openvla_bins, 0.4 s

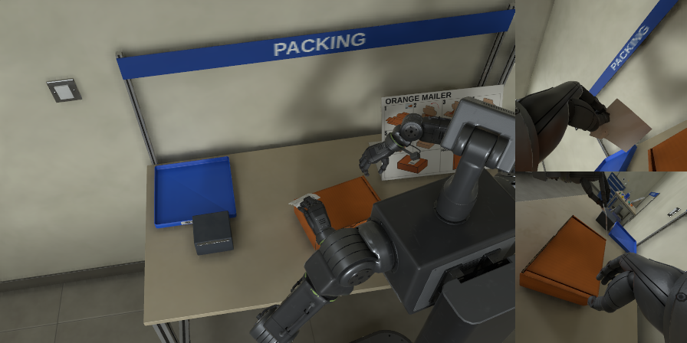R 378 1 1528, 5 65 76, -99 11 -3, 31, tips 13 18 104, 18 61 105, 4 61 105, -10 62 102, -23 63 92. L 155 94 1420, -35 -34 87, 22 87 43, 0, tips 14 -36 103, 18 -43 106, 4 -43 105, -10 -38 101, -23 -39 92. Base. Camera 1327, -5 -65 -76

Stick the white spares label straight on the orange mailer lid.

128 128 128 128 128 128 97 128 128 128 128 128 128 128 128 128 128 128 128 128 128 128 191 107 145 127 126 126 0 128 128 128 128 128 128 128 128 128 128 128 128 128 128 128 128 128 128
